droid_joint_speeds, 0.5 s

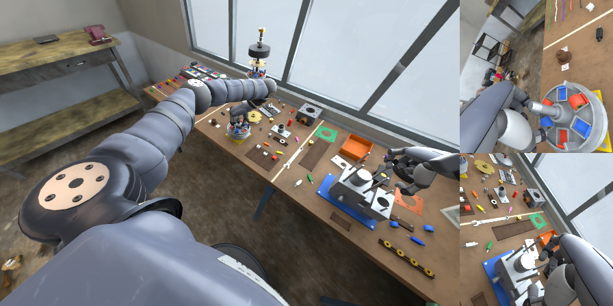R joints 89 59 -82 118 72 -66 37, 521 -189 1024, 0 0 -100, 91 42 0, 25, tips 16 19 106, 16 75 108, 6 43 74, -10 40 66, -22 39 59. L joints 83 26 -99 48 74 -111 131, 593 341 874, -19 -8 -98, 40 -92 0, 9, tips 15 -29 124, 16 -64 125, 7 -43 69, -10 -41 62, -21 -40 56. Torso joints 680. Base. Head 35 52. Camera 112 44 1384, 50 36 -79, 58 -81 0

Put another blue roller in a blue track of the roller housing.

[0.00, 0.00, 0.00, 0.00, 0.00, 0.00, 0.00, 0.73, 0.001, 0.000, 0.004, -0.001, 0.002, 0.006, 0.000, 0.000, 0.000, 0.000, 0.000, 0.000, 0.000, 0.000, 0.000, 0.02, 0.01, 0.01, 0.01, 0.00, -0.02, 0.00, 0.90, 0.000, 0.000, 0.000, 0.000, 0.000, 0.000, -0.002, 0.000, 0.004, 0.000, 0.001, 0.004, 0.000, 0.000, 0.004, 0.000, 0.000, 0.000, 0.000, 0.00, 0.00]
